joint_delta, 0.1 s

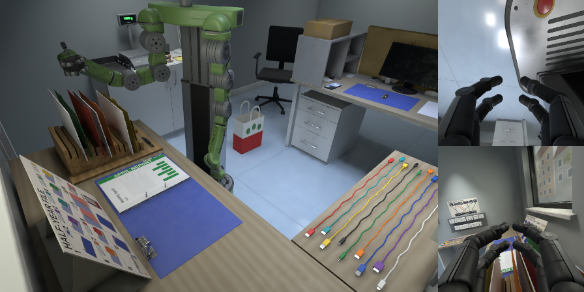R joints 29 -7 78 55 129 -106 78, 564 -179 1233, 46 88 10, 88 -45 -14, 4, tips 18 -10 146, 18 10 146, -18 10 146, -18 -11 146. L joints 2 -24 9 45 156 58 -115, 42 225 405, -33 11 -94, -26 -97 -2, 29, tips 18 23 146, 18 -22 147, -18 -22 147, -18 22 147. Torso joints 661. Base. Camera 1228 860 1576, -73 -41 -55, -49 87 1

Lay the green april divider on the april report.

R562560466451571395515501t500500500i500500500m500499500r500500500 L500500500500500500500501t500500501i500499500m500499500r500501500
